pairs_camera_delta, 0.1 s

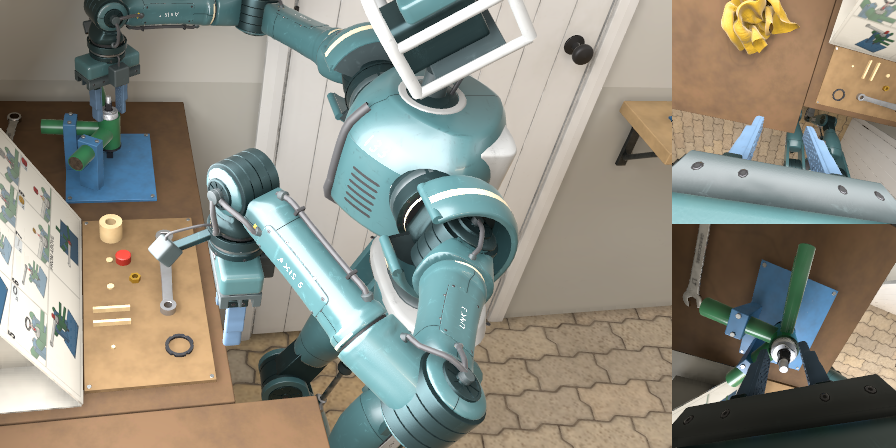R -434 -218 1558, -15 75 64, 68 -39 62, 41. L -132 112 998, -16 75 64, -23 -66 71, 56. Base. Camera 1040, 16 -75 -64

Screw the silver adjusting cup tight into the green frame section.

R: position x=+0 y=+0 z=+0 rotation rx=+4.7 ry=-22.5 rz=-19.3 | L: position x=+0 y=+0 z=+0 | base forward=+0 left=+0 turn_left=+0.0
